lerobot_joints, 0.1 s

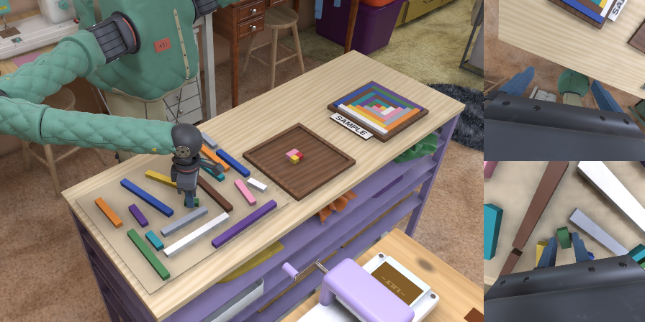R joints 118 69 -119 109 98 -84 -1, 705 -466 30, 0 0 -100, 61 -79 0, 30. L joints 116 59 -86 114 113 -108 59, 629 301 292, 0 0 -100, 0 -100 0, 110. Torso joints 468. Camera 1384 -1063 983, -47 57 -67, 77 64 0
{"right_j1.pos": 118.1, "right_j2.pos": 68.9, "right_j3.pos": -119.1, "right_j4.pos": 108.7, "right_j5.pos": 98.3, "right_j6.pos": -84.1, "right_j7.pos": -0.6, "right_grip.pos": 27, "left_j1.pos": 115.7, "left_j2.pos": 59.1, "left_j3.pos": -85.6, "left_j4.pos": 113.7, "left_j5.pos": 113.2, "left_j6.pos": -107.9, "left_j7.pos": 58.9, "left_grip.pos": 100, "t1.pos": 467.6}

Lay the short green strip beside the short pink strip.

{"right_j1.pos": 118.0, "right_j2.pos": 68.8, "right_j3.pos": -119.0, "right_j4.pos": 108.6, "right_j5.pos": 98.4, "right_j6.pos": -84.1, "right_j7.pos": -0.8, "right_grip.pos": 14, "left_j1.pos": 115.7, "left_j2.pos": 59.1, "left_j3.pos": -85.6, "left_j4.pos": 113.7, "left_j5.pos": 113.2, "left_j6.pos": -107.9, "left_j7.pos": 58.9, "left_grip.pos": 100, "t1.pos": 467.6}
